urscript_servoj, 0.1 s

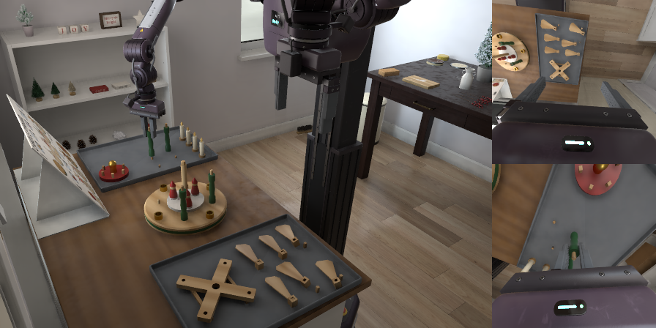R joints 84 62 -121 95 -54 -6 -93, 420 -353 107, 0 0 -100, 58 -81 0, 19. L joints -8 133 7 111 -69 38 124, 414 397 454, 0 0 -100, 0 100 0, 110. Torso joints 909. Base. Camera 884 911 747, -49 -71 -50, -83 56 2
servoj([1.4582, 1.0778, -2.1104, 1.6642, -0.9361, -0.1115, -1.6265]) # right
rq_move(212) # right
servoj([-0.1391, 2.3263, 0.1241, 1.9291, -1.2000, 0.6672, 2.1630]) # left
rq_move(0) # left
set_torso([0.909])
set_base([0.000, 0.000, 0.0000])

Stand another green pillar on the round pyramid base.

servoj([1.4851, 1.0486, -2.0815, 1.6948, -0.9955, -0.1128, -1.5679]) # right
rq_move(255) # right
servoj([-0.1409, 2.3267, 0.1239, 1.9270, -1.1993, 0.6675, 2.1618]) # left
